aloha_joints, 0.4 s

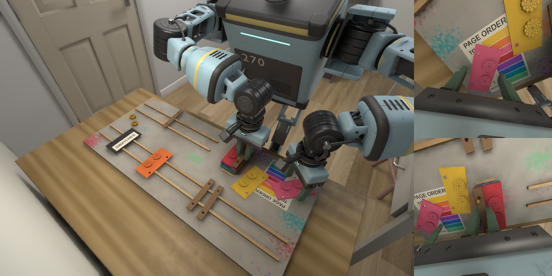R joints 122 -6 -100 83 -84 80 -93, 438 110 61, -1 -1 -100, 0 -100 1, 16. L joints 126 59 -111 121 85 -76 18, 430 275 33, 1 1 -100, -69 -72 -1, 69. Torso joints 391. Base. Camera 833 277 561, -55 -43 -72, -60 80 -2
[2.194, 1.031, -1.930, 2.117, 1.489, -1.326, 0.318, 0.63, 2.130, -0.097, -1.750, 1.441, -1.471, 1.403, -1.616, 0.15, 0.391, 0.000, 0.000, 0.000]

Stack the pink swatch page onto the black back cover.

[2.166, 1.026, -1.938, 2.108, 1.460, -1.303, 0.322, 0.63, 2.130, -0.097, -1.750, 1.441, -1.471, 1.402, -1.616, 0.10, 0.391, 0.000, 0.000, 0.000]
